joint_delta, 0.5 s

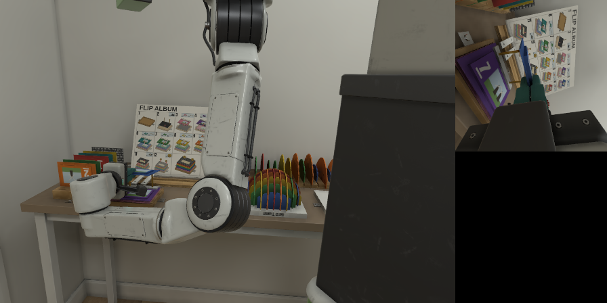R joints -153 29 121 92 -113 -68 11, 643 179 78, 83 -55 -12, 10 -7 99, 7. Torso joints 489. Base. Camera -217 330 372, 84 -49 -25, -49 -87 4

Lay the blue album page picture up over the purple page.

R501493502476498495521493
